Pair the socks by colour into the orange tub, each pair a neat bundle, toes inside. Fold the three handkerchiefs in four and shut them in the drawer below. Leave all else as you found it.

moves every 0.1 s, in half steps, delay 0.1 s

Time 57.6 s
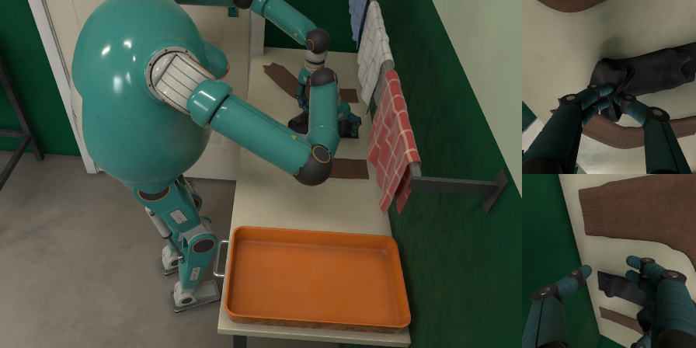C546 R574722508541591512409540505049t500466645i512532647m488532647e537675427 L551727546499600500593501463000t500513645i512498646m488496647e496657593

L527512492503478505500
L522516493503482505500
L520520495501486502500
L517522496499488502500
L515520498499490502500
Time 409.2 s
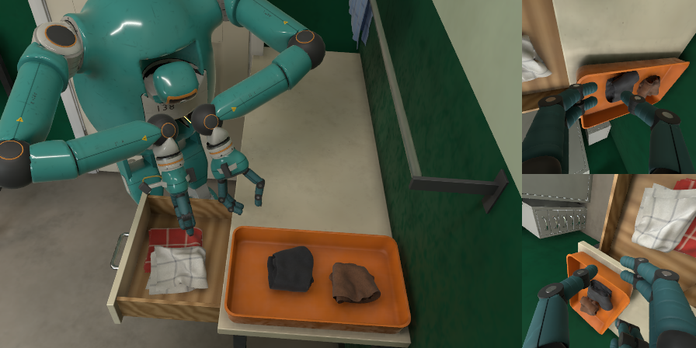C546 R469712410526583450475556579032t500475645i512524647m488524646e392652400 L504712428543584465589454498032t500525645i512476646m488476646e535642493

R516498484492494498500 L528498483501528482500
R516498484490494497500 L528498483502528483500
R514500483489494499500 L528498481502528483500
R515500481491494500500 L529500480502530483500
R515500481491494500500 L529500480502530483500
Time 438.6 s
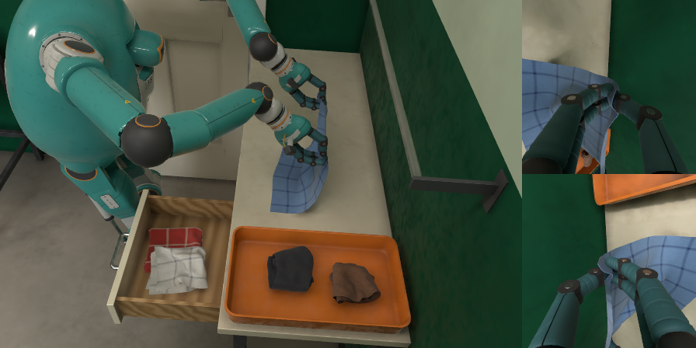C546 R551694452571570496430572504000t500495646i512503647m488502646e457638402 L555696507572569496569428495000t500506646i512499646m488499647e474633571

R534536499 L534536497
R528532498 L530532497
R520524498 L522526500
R514518499 L514516499
R508508501 L506508499
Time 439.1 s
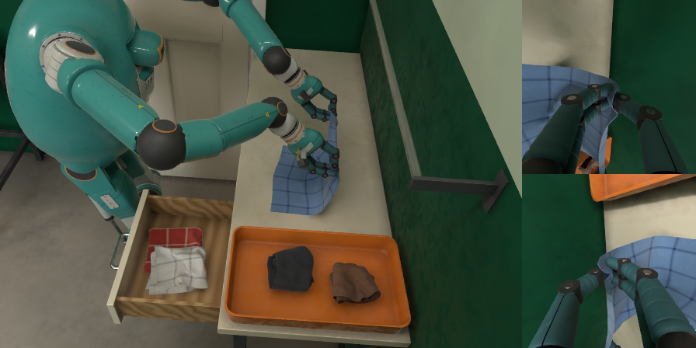C546 R557701451572570496430572504000t500495646i512503647m488502646e461643405 L561702507572570496570428495000t500506646i512499646m488499647e474641565

hold
R500500500
hold
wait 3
R506498501 L502502500
R514498501 L504504500
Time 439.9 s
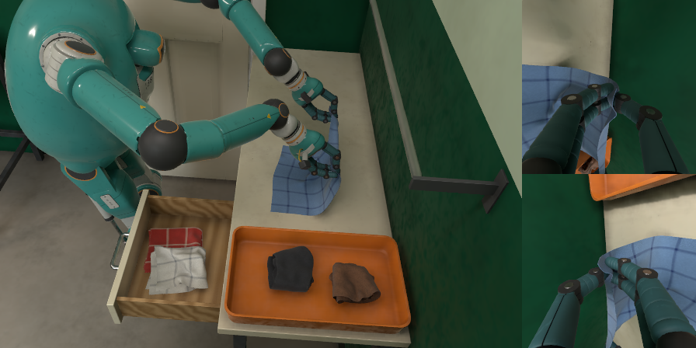C546 R558701451572570496430572504000t500495646i512503647m488502646e462643406 L561703507572570496569428496000t500506646i512499646m488499647e474641564

R522498502 L506506501
R528498500 L506506501
R528498500 L506506499
R524498502 L506506499
R516498501 L504506500
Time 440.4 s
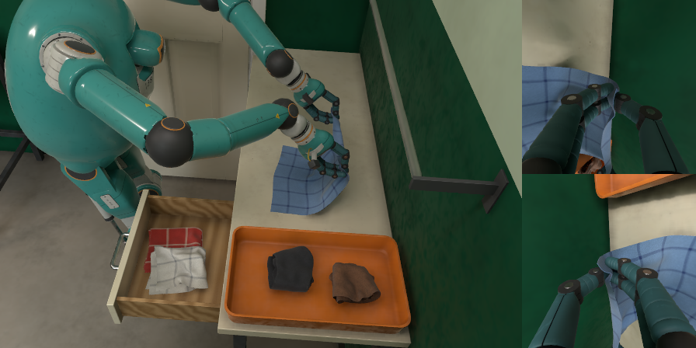C546 R565700452572570496430572504000t500495646i512503647m488502646e465644409 L563705506572570496570428495000t500506646i512499646m488499647e473643562

R512498501
L500502500
hold
hold
hold
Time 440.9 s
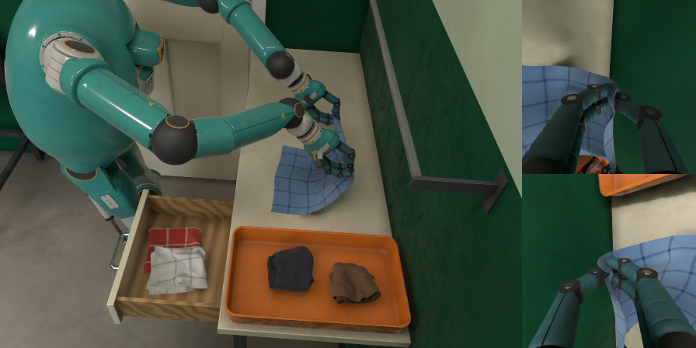C546 R566700452572570496430572504000t500495646i512503647m488502646e466644410 L563705507572570496570428495000t500506646i512499646m488499647e473644562

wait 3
R494508499 L500504500
R486516499 L500510500
R478526500500502500500 L496518502500502500500
R470532501 L494520501
R466532501500502500500 L494522501498502500500e502502504
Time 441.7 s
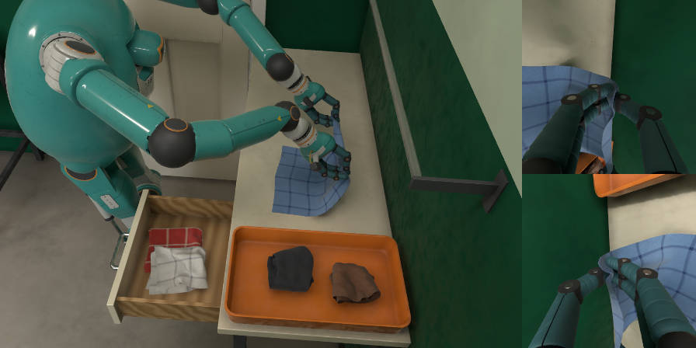C546 R562706452572570495431572505000t500495646i512503647m488502646e464646408 L562709507572570495569428495000t500506646i512499646m488499647e473646563

R466530501 L492522501
R466526503500502500500 L486522503500502500500
R464526503 L478524504
R461524505500502500500 L471522506
R459524505 L467522505500502500500
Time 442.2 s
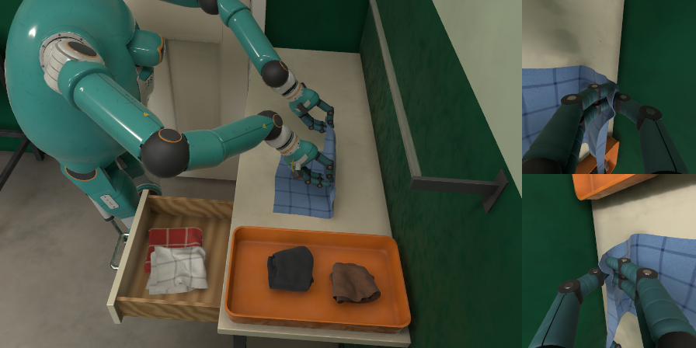C546 R553713452572570494431572506000t500495646i512503647m488502646e461649405 L558714507572569494569428494000t500506646i512499646m488499647e474646566

R461524507500502500500 L467524505
R461524505 L467526505500502500500
R461526505500502502500 L467526505500502502500
R463528505500504502500 L467526505500504502500
R465530505500504502500 L467530505
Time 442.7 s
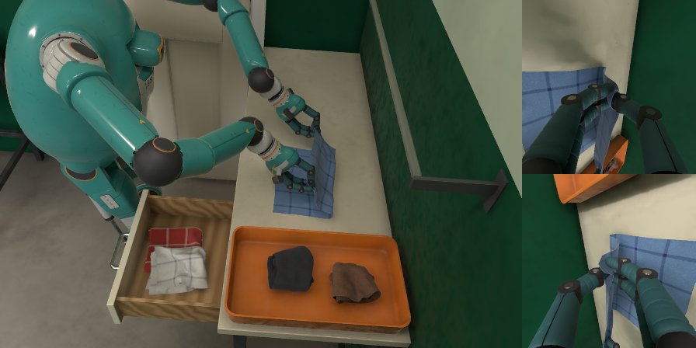C546 R542719454571570492431572507000t500495646i512503647m488502646e458653403 L549721509571570492569428493000t500506646i512499646m488499647e475647572

R465530505 L467530505502502502500
R465530505500502502500 L470530503502502502500
R466530503 L470530503500502502500
R467532505 L470532503
R467532505 L472532504
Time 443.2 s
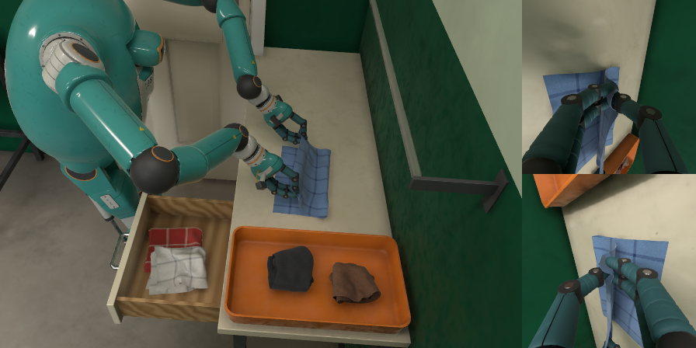C546 R533728455570571491430571509000t500495646i512503647m488502646e455658402 L540730510570571491570429491000t500506646i512499646m488499647e474651575

R472530504 L476530504
R476526502 L478526502
R482518502 L484520503
R488514501 L490514501
hold
